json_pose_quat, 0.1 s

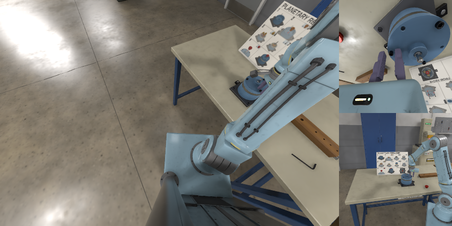R 395 -258 963, 1 0 -100, 99 13 1, 21. Camera 2 188 1429, 43 3 -90, 6 -100 0
{"arm": {"position": [0.395, -0.258, 0.963], "rotation": [0.005, 0.658, 0.753, 0.005], "gripper": 0.021}}

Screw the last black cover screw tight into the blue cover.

{"arm": {"position": [0.393, -0.254, 0.963], "rotation": [0.005, 0.463, 0.886, 0.004]}}
